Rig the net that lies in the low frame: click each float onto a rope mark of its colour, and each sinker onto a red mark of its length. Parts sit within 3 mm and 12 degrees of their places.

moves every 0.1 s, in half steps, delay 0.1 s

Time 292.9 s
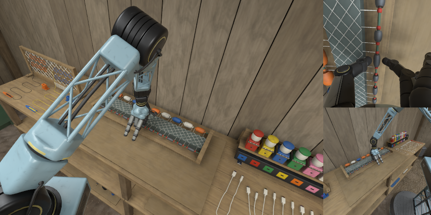C541 R485701444502600503450504413024t500475676i530625657m500522678r470622660e490540370

Rt500502499m500497499r500503497
Rt500505498i500495504m500492497r500501499
Rt500510496i500493506m500485494r500497502
Rt500513495i500493506m500481492r500494505
Ri500492506m500483493r500493505
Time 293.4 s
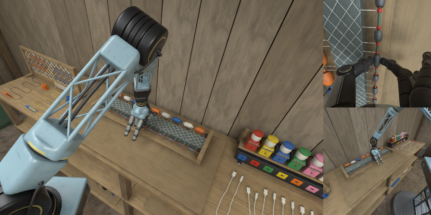C541 R485701444502600503450504413014t500479675i530619662m500516677r470615665e490540370

Rt500514495i500492506m500482493r500495504
Ri500492506r500495503
Ri500492505r500494504
Rt500513495i500492505
Ri500492505r500494503
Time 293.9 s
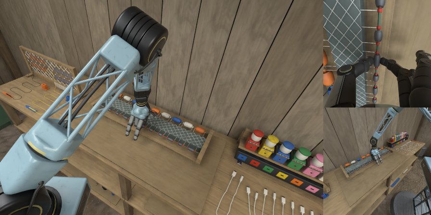C541 R486701444502600503450504413014t500480675i530608670m500517677r470608670e490540370

Ri500492504r500496502
Rr500496502
Ri500496502r500495502
R499496498i500496502
Ri500496502r500495502
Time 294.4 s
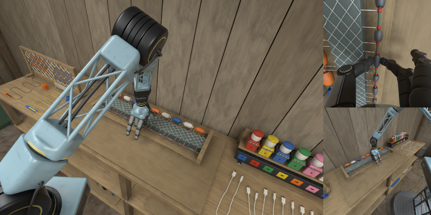C541 R485701444502600503450503413014t500480675i530598675m500516677r470599674e490540370

R500496500r500495502
hold
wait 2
Rt500507498m500491497
R499498498t500499500m500499500r500501500
Rm500501500
